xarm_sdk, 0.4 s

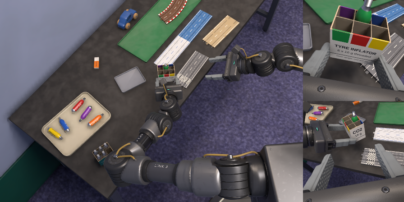R 560 232 211, 27 84 -47, 95 -30 2, 70. L 591 407 94, 89 1 -45, 1 -100 1, 73. Camera -159 447 1393, 45 2 -89, -6 -100 -6
right.set_servo_cartesian([560.0, 231.9, 211.5, 177.0, -61.8, 75.4])
right.set_gripper_position(542)
left.set_servo_cartesian([590.9, 407.4, 94.0, 178.9, -63.5, 1.8])
left.set_gripper_position(561)

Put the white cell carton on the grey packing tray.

right.set_servo_cartesian([552.5, 218.2, 217.0, 178.4, -57.4, 74.2])
left.set_servo_cartesian([621.7, 506.4, 74.8, 179.8, -62.6, 15.9])
left.set_gripper_position(532)
